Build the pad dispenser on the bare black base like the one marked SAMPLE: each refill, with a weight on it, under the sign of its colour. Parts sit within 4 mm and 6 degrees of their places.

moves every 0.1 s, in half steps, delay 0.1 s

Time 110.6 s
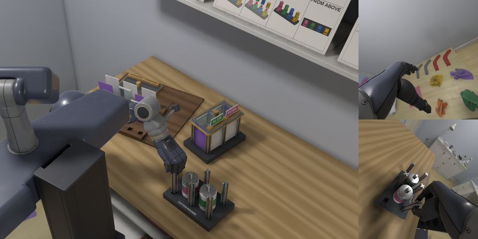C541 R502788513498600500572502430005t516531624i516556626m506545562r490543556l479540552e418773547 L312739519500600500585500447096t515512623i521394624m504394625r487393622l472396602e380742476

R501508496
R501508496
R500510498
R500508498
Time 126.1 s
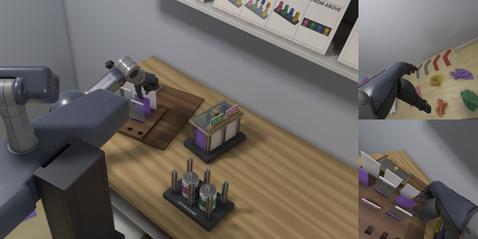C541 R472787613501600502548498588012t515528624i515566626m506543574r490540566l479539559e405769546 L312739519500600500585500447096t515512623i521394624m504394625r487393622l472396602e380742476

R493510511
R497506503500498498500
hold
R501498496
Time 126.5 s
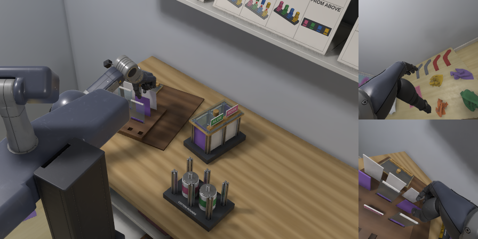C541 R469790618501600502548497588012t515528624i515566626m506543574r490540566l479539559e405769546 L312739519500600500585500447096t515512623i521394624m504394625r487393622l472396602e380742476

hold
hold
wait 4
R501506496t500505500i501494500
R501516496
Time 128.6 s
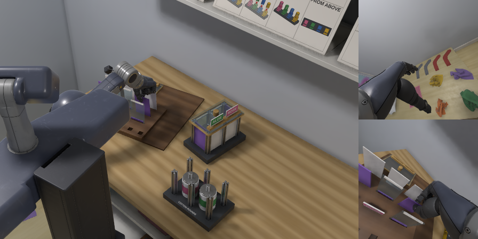C541 R469796618502600502547497588000t516538624i517551626m506544571r490540562l479539556e405772543 L312739519500600500585500447096t515512623i521394624m504394625r487393622l472396602e380742476

R501482496m500500497r500500497l500500498
R501462496502502500500m500500497r500500497l500500498
R506438493502506500500
R514418487500512500500m500500497r500501498l500501498e498458533
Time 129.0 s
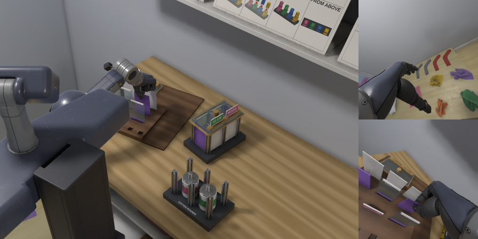C541 R469791617501600503548497588000t515538624i517551625m506544567r490540559l479540554e405771545 L312739519500600500585500447096t515512623i521394624m504394625r487393622l472396602e380742476

R534416469498518500500e503456536
R554424449498524500500e513464532
R567442428500532500500i501491497m500501498r499501499l500501499e517478523
R573458415500538498500e519488515
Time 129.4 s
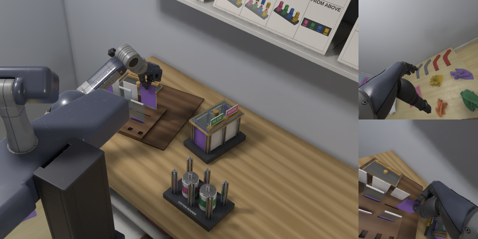C541 R476775612502600502558497581000t515538624i517551625m506544565r490541558l479541552e406762551 L312739519500600500585500447096t515512623i521394624m504394625r487393622l472396602e380742476

R572472407499542498500e520498509
R570478402499544498500r500501499e522498510
R568482399499548498500e527498509
R564484398498550500500e526496511
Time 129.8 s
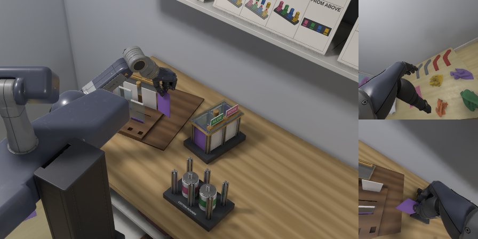C541 R494768590504600501583496556000t515538624i517551626m506545563r490542557l478542551e411761554 L312739519500600500585500447096t515512623i521394624m504394625r487393622l472396602e380742476

R563484396496550499500
R561486394496552499500
R559486393497552497500
R555484392499552498500
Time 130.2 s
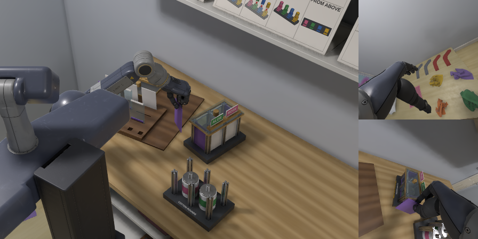C541 R507765567504600497598496520000t515538624i517551626m506545563r490542556l478542551e418760557 L312739519500600500585500447096t515512623i521394624m504394625r487393622l472396602e380742476

R554484392498552500500
R554484392496552499500
R552484389496552499500
R548484388498550500500
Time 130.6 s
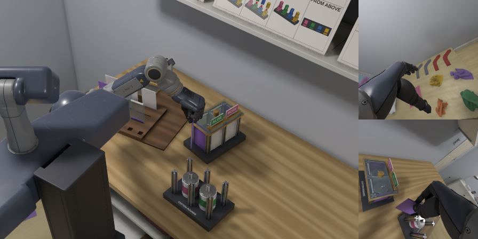C541 R519762544504600494598495481000t515538624i517551626m506545563r490542556l478542551e429758559 L312739519500600500585500447096t515512623i521394624m504394625r487393622l472396602e380742476

R546484388498548500500e571478505
R546484388496546499500e574476500
R544484387496544501500
R540486386498540500500
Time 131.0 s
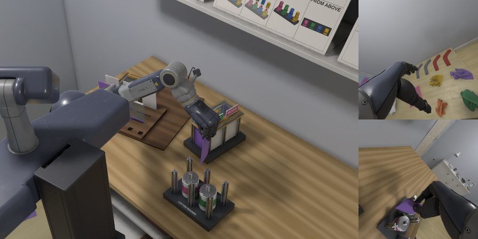C541 R529758520501600492585495447000t515538624i517551626m506545563r490542556l478542551e446753561 L312739519500600500585500447096t515512623i521394624m504394625r487393622l472396602e380742476

R537490394498534500500
R529496406498528500500
R522506429498520500500
R512514451500512500500
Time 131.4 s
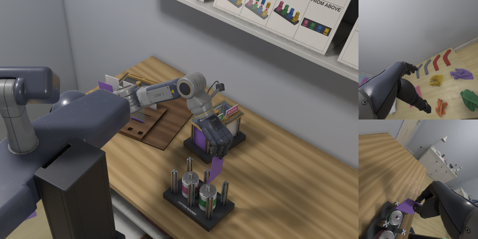C541 R537757498498600491570494428000t515538624i517551626m506545563r490542556l478542551e463749557 L312739518500600500585500447096t515512623i521394624m504394625r487393622l472396602e380742476

R506518475500506500500
R503518488
R501512496
hold
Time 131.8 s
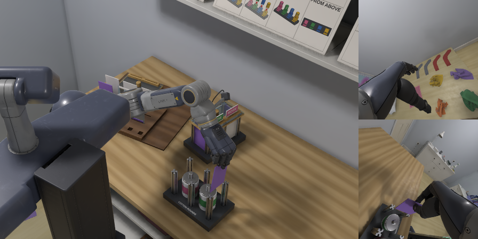C541 R538761494498600491566494426000t515538624i517551626m506545563r490542556l478542551e466751554 L312739519500600500585500447096t515512623i521394624m504394625r487393622l472396602e380742476

hold
hold
Rt502509497r500501499l501499501
hold
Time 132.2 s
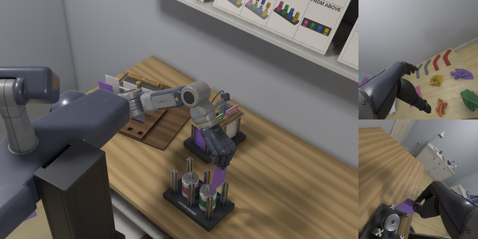C541 R538761494498600491567494426000t515538624i517551626m506545563r490542556l478542551e466751554 L312739519500600500585500447096t515512623i521394624m504394625r487393622l472396602e380742476

hold
hold
Rl501499501
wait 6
R500500498
hold
hold
hold
hold
hold
R501506496499502498500
R501510494497502495500
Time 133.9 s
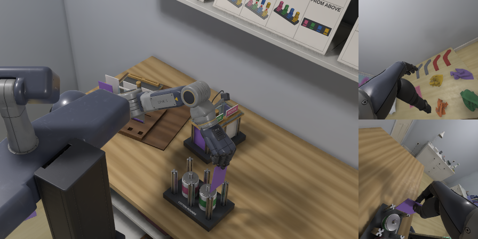C541 R538761494498600490567494426000t515538624i517551626m506545563r490543556l479540552e466751554 L312739519500600500585500447096t515512623i521394624m504394625r487393622l472396602e380742476

R501510496
R500508498
R504508501
R506508501
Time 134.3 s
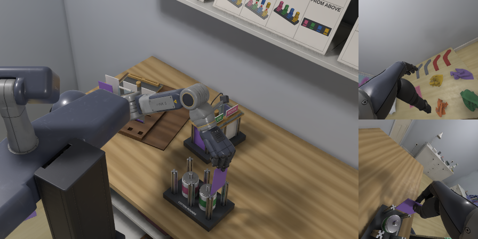C541 R538764494500599489566492425000t515538624i517551626m506545563r490543556l479540552e464754554 L312739519500600500585500447096t515512623i521394624m504394625r487393622l472396602e380742476

R504510501
R502510499
hold
hold
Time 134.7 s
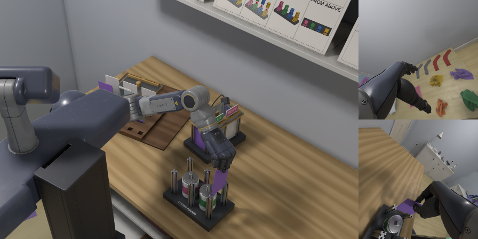C541 R539766495500599489566492425000t515538624i517551626m506545563r490543556l479540553e464755553 L312739519500600500585500447096t515512623i521394624m504394625r487393622l472396602e380742476

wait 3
R494512492505500495500
R489524487509500490500
R491536487509500490500
R494546490508500494500
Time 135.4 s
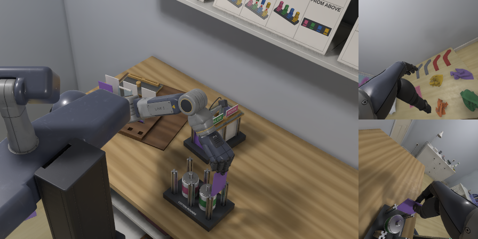C541 R538768494504600492566492425000t515538624i517551626m506545563r490543556l479540553e462757553 L312739519500600500585500447096t515512623i521394624m504394625r487393622l472396602e380742476

R498562493e471532493
R499574496e466538489
R500570498
R500556498
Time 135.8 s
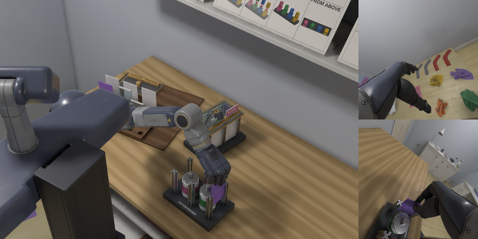C541 R537781493507600496565492425000t515538624i517551626m506545563r490543556l479540553e456764551 L312739519500600500585500447096t515512623i521394624m504394625r487393622l472396602e380741476

R500540498
R500526498
R500512498
hold
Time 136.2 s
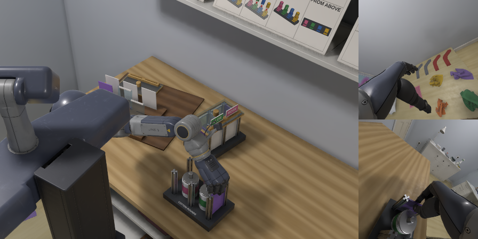C541 R537791493507600496565492425000t515538624i517551626m506545563r490543556l479540553e452770549 L312739519500600500585500447096t515512623i521394624m504394625r487393622l472396602e380742476

hold
R501502496t501505499i501495499l500500501
R501504496t500501500i500499500l500500501
Rt500498500i500501500l501500500
R500500498t500498500i499503500l501500500
R500484498t500497500i499507501
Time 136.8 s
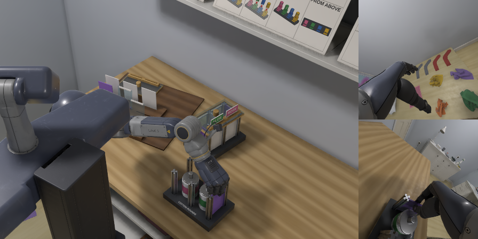C541 R537792493507600496565492425000t515536625i517551626m506545563r490543556l479540553e452770549 L312739519500600500585500447096t515512623i521394624m504394625r487393622l472396602e380742476

R500468500500500498500t500493499i498514500m500499503r500499502l500500502
R494456509500496498500t501489499i498519500m500500506r500497503
R488454524500492500500t500493500i498515500m500498505r500498506l500500504
R477462552500484502500t500498500i500505499m500500506r500499504
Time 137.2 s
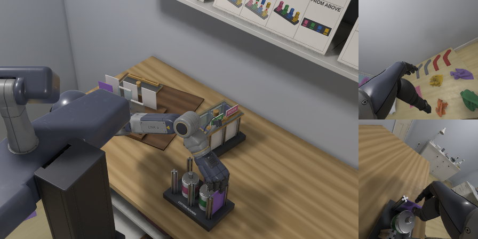C541 R537787493507600496565492425005t515531624i516558626m506544565r490542557l479540554e453768550 L312739519500600500585500447096t515512623i521394624m504394625r487393622l472396602e380742476

R462474577501474502500m500500505r500500503l500500503
R454486596502466500500t500502500m500500505r500500502e420504515
R452494603500462500500m500500502r500500502l500500502
R451500605500458502500m500500501r500500502
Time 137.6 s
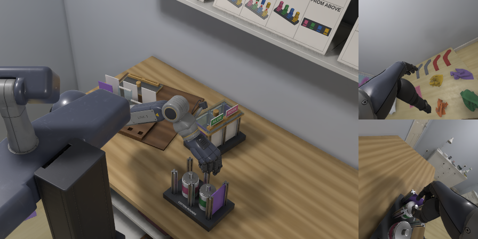C541 R529780510508600497578492438013t515527624i515567625m506543573r490540562l478540558e441767553 L312739519500600500585500447096t515512623i521394624m504394625r487393622l472396602e380742476

R453504606501456502500r500500502
R453510606501454502500r500500502l501499501
R454512604501450502500r500500502
R454510604501448502500
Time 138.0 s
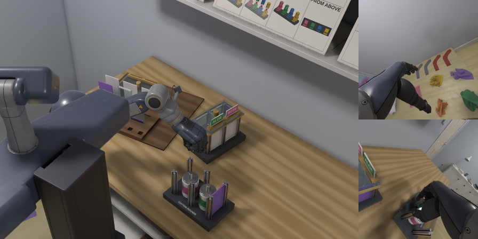C541 R518781534507600499594493467012t515528624i515566625m507543574r490540565l478539559e424771551 L312739519500600500585500447096t515512623i521394624m504394625r487393622l472396602e380742476

R453512606500448502500
R453512606500448502500e459504482
R453512606500448502500
R453510606501448502500
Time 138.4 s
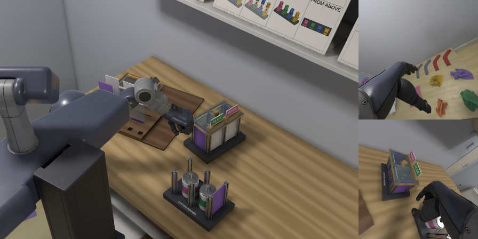C541 R507784557506600501600494506012t515528624i515566625m507543574r490540566l479539560e413773546 L312739519500600500585500447096t515512623i521394624m504394625r487393622l472396602e380742476

R453510606501448502500
R453508606500448502500
R453506606500450502500
R453506606500452502500
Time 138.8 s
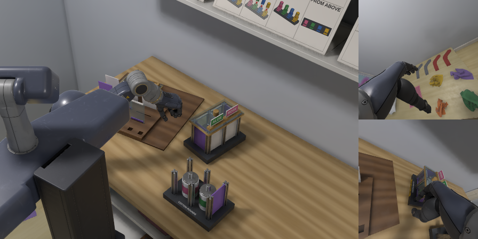C541 R497786581504600502590496544012t515528624i515566625m507543574r490540566l479539560e409774544 L312739519500600500585500447096t515512623i521394624m504394625r487393622l472396602e380742476

R453504606500454500500e500482516
R453502606502456500500e501476521
R454500604502460500500
R458500595500466500500
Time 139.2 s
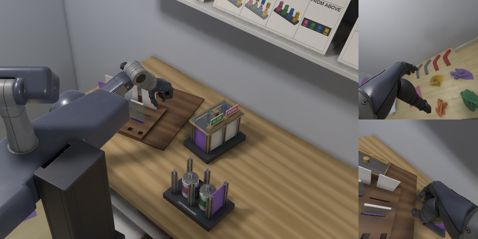C541 R487787602503600502572497570012t515528624i515566625m507543574r490540566l479539560e409770547 L312739519500600500585500447096t515512623i521394624m504394625r487393622l472396602e380742476

R463500584500472500500
R472502565502480500500
R480504547502486500500
R487506528502492500500
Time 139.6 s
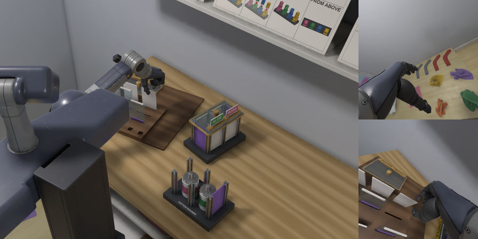C541 R477788624502600502551497586012t515528624i515566625m507543574r490540566l479539560e412765552 L312739519500600500585500447096t515512623i521394624m504394625r487393622l472396602e380742476

R492506515502494500500
R497504503
hold
hold
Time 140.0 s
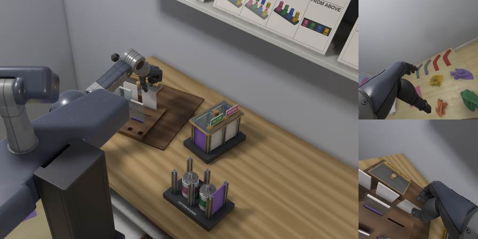C541 R475790629501600502547497588012t515528624i515566625m507543574r490540566l479539560e413765552 L312739519500600500585500447096t515512623i521394624m504394625r487393622l472396602e380742476

R500498498
R500500498t500503500i500497500
R500508498t500504500
R501516496t500504500i500497500
R501522496t500504500i500496500
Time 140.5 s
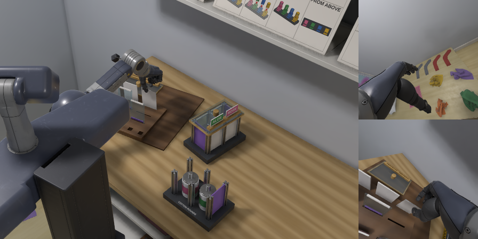C541 R475791629501600503547497588009t515530624i515565625m507543574r490540566l479539560e413765552 L312739519500600500585500447096t515512623i521394624m504394625r487393622l472396602e380742476

R499524496t500503500
R499516498t500503500i500496500
R500506498t500504500i500496500
Ri500496500
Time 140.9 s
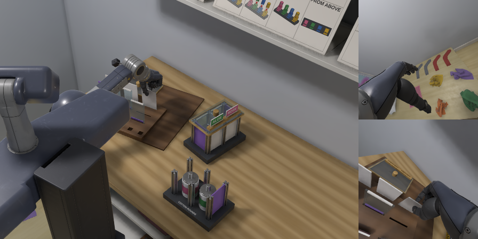C541 R475796629501600502547497588004t515534624i516561625m507543574r490540566l479539560e413767550 L312739519500600500585500447096t515512623i521394624m504394625r487393622l472396602e380742476

Rt500504500i501496500
Rt500504500i501496500
Rt500504500i501496500
Rt500504500i500496500
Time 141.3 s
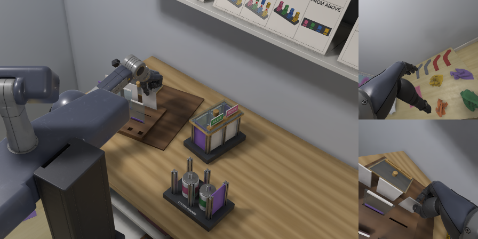C541 R475796629501600503547497588000t515538624i516556625m507543574r490540566l479539560e413768550 L312739519500600500585500447096t515512623i521394624m504394625r487393622l472396602e380742476

Rt500501499i500498499
Rt500505498i500494498m500500499r500500499l500501498
Rt501509496i502491496m500500497r500500497l500500497
R500496498l501500497
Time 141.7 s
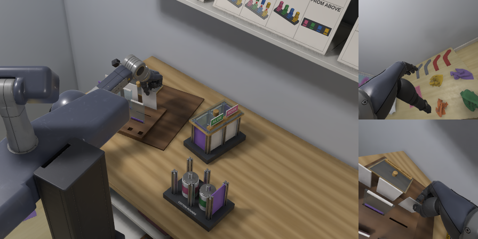C541 R475796629501600503547497588000t515539624i516554625m507543574r490540566l479539559e413768550 L312739519500600500585500447096t515512623i521394624m504394625r487393622l472396602e380742476

R501482496t501510497m500500497r500500497l501500497
R501462496500502500500m500500497r500500497
R502436490500506500500i501491497m500500497l500500498e491470518
R505418481500512500500t501508497m500500497r500500497l500500498
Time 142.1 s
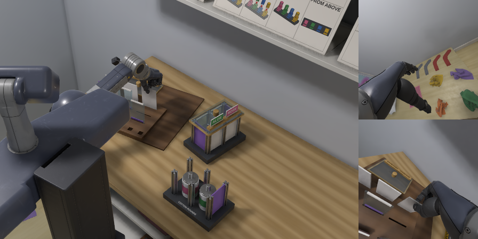C541 R475792629502600502548497588000t516541624i517554625m507543570r490540562l479539556e413766551 L312739519500600500585500447096t515512623i521394624m504394625r487393622l472396602e380742476

R513414456500520500500
R526420430500528498500m500500497r500500497l500501498
R535436408500536498500
R540452397498542500500
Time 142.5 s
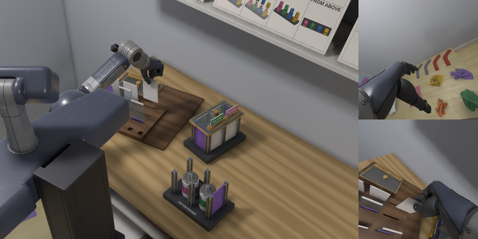C541 R478775620503600503560496580000t515540624i517554625m507544566r491540559l479539553e410761554 L312739519500600500585500447096t515512623i521394624m504394625r487393622l472396602e380742476

R541466391498548500500t501509497m500501498r499501499l500501499
R544474387498552500500e495502497
R547480386496554499500
R547484386496556499500m500501499r500501499l500501499
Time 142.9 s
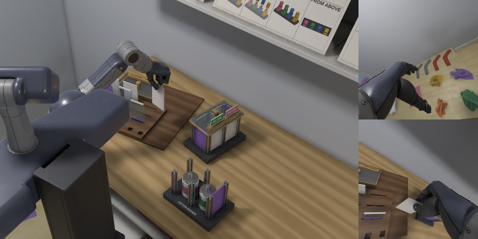C541 R487767597504600501583496555000t515540624i517554625m507544564r490541557l478541552e409761553 L312739519500600500585500447096t515512623i521394624m504394625r487393622l472396602e380742476

R547486386497558497500
R547488386497558497500
R549490386496558499500r500502499
R549490386496558499500
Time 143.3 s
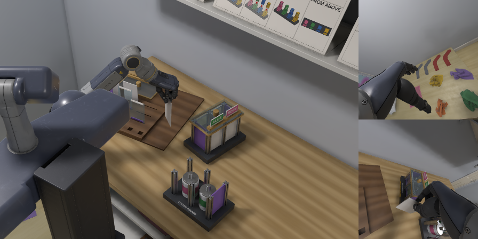C541 R497764573505600498599496516000t515540624i517554625m507545563r490541556l478542551e412762554 L312739519500600500585500447096t515512623i521394624m504394625r487393622l472396602e380742476

R547490386496558499500
R547488386496558499500
R547488386496556499500e555484518
R547488386498552501500
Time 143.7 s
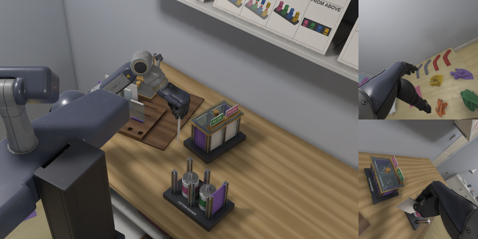C541 R507762549503600494596495473000t515540624i517554625m507545563r490543556l478542551e421761557 L312739519500600500585500447096t515512623i521394624m504394625r487393622l472396602e380742476

R545490385498548501500
R544490387496546499500
R540490397496538499500
R535492410498530500500
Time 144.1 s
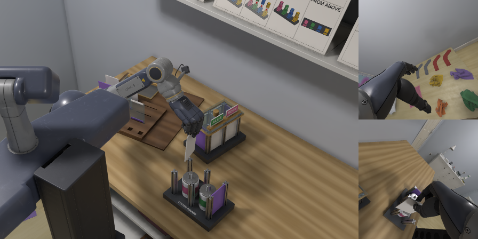C541 R517760525500600492579495439000t515540624i517554625m507545563r490543556l478542551e437757560 L312739519500600500585500447096t515512623i521394624m504394625r487393622l472396602e380742476

R526498428500522500500
R519504447500516500500
R512510470498508500500
R505516487
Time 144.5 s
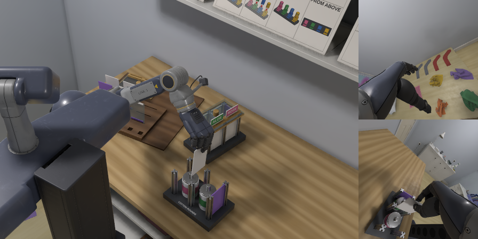C541 R523759509498600491567495426000t515540624i517554625m507545563r490543556l478542551e449754559 L312739518500600500585500447096t515512623i521394624m504394625r487393622l472396602e380742476

hold
R499502498
hold
hold
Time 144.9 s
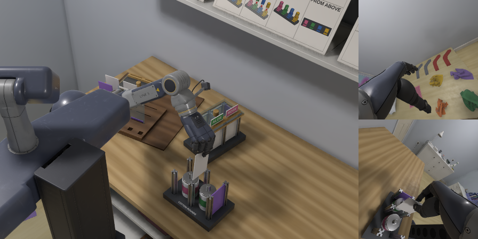C541 R524761508498600490566494425000t515540624i517554625m507545563r490543556l478542551e449756558 L312739519500600500585500447096t515512623i521394624m504394625r487393622l472396602e380742476

Rt502509497l501499501
R500500498
hold
Rl501499501
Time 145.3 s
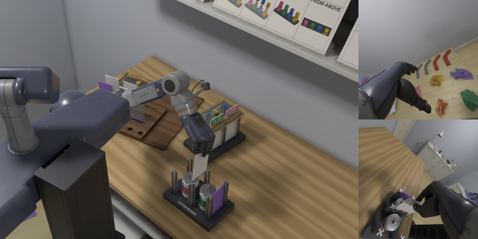C541 R523761508498600490566494425000t515540624i517554625m507545563r490543556l478541551e449756558 L312739519500600500585500447096t515512623i521394624m504394625r487393622l472396602e380742476

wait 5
R500504498498502500500
R500510498
R502510499
R502508499
